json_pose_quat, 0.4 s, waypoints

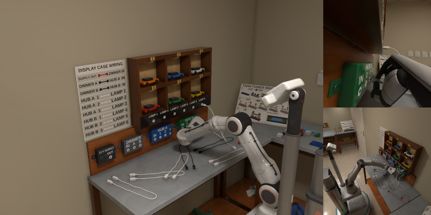R 788 -239 81, 57 -60 -56, -14 -75 65, 0, tips 25 51 154, 26 80 157, 9 64 89, -14 62 79, -31 60 71. Base. Camera -475 1135 835, 72 -62 -31, -66 -75 -4
{"arm": {"position": [0.788, -0.239, 0.081], "rotation": [0.354, 0.883, 0.046, 0.306], "gripper": 0.000, "thumb": [0.025, 0.051, 0.154], "index": [0.026, 0.080, 0.157], "middle": [0.009, 0.064, 0.089], "ring": [-0.014, 0.062, 0.079], "little": [-0.031, 0.060, 0.071]}, "base": [0.000, 0.000, 0.000]}

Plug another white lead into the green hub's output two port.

{"arm": {"position": [0.792, -0.239, 0.082], "rotation": [0.354, 0.883, 0.047, 0.306], "thumb": [0.027, 0.063, 0.149], "index": [0.028, 0.068, 0.151], "middle": [0.009, 0.064, 0.088], "ring": [-0.015, 0.061, 0.079], "little": [-0.030, 0.060, 0.072]}}
